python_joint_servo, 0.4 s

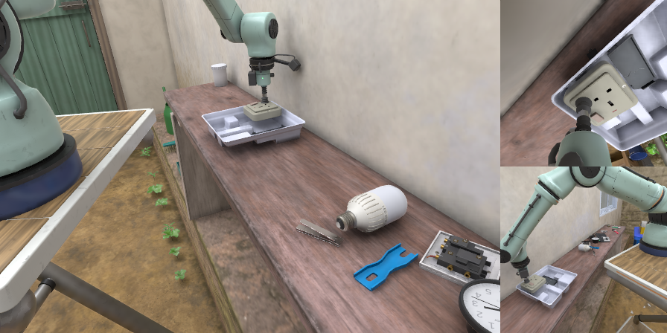R joints -69 64 -5 73 7 44 68, 588 520 870, 0 0 -100, -10 -100 0, 0. Camera 594 -421 1173, -6 88 -47, 100 2 -9
arm.servo_j([-1.209, 1.109, -0.090, 1.280, 0.120, 0.760, 1.181])
arm.gripper.move(0.000)

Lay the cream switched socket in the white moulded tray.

arm.servo_j([-1.205, 1.155, -0.083, 1.261, 0.122, 0.732, 1.182])
